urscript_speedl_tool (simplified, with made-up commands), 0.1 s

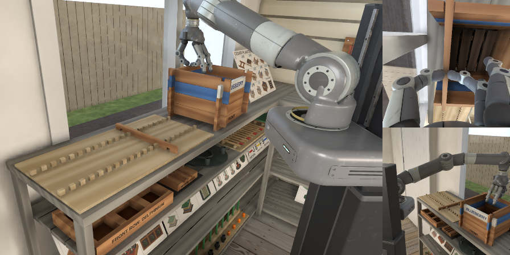R 8 230 1293, -1 100 -1, 85 0 -53, 5, tips 0 -16 158, 30 95 177, 0 13 161, -30 96 176. Base. Camera 448, 2 39 92, 100 -6 0

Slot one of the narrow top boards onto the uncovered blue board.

speedl(in_tool([0.000, 0.000, 0.000, 0.00, 0.00, 0.00]), a=5)
rq_move(238)
set_thumb([0.000, -0.012, 0.000])
set_index([0.000, 0.000, 0.000])
set_middle([0.000, 0.009, 0.000])
set_ring([0.000, 0.000, 0.000])
set_base([0.000, 0.000, 0.00])
